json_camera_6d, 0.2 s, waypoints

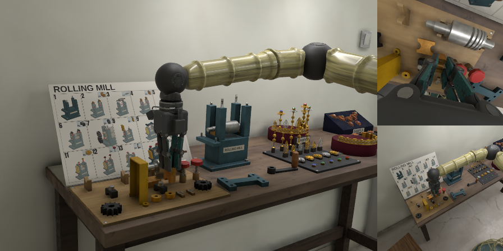R -52 103 1073, -3 98 21, 83 -10 55, 18. Base. Camera 400, 4 -98 -22
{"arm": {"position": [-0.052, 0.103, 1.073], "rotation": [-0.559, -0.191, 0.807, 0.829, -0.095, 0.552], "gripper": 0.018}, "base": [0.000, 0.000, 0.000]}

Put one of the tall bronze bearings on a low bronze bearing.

{"arm": {"position": [-0.050, 0.059, 1.064], "rotation": [-0.559, -0.192, 0.807, 0.829, -0.095, 0.552], "gripper": 0.000}, "base": [0.000, 0.000, 0.000]}
